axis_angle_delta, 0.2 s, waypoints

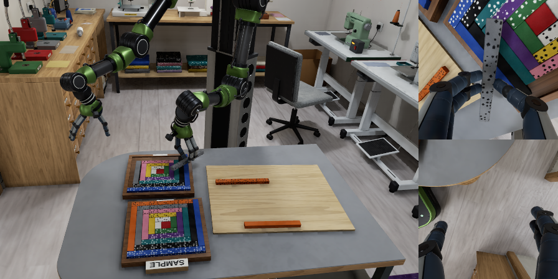R 685 -99 97, 20 2 -98, 96 -22 19, 126, tips 0 -75 146, 12 74 147, -12 74 147. L 493 281 76, 1 29 -96, 1 -96 -29, 15, tips 0 16 145, 12 -16 146, -12 -16 146. Base. Camera 1271 1047 828, -65 -55 -52, -67 75 4

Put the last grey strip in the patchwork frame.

right position: 0.0 0.0 0.0
left position: 2.6 -8.1 -0.7; rotation: 0.10 -0.01 -1.00 26.1; gripper: 0.1; thumb: 0.0 -0.8 -0.3; index: 0.0 0.6 -0.2; middle: 0.0 0.8 -0.3
base: 0.0 0.0 0.0
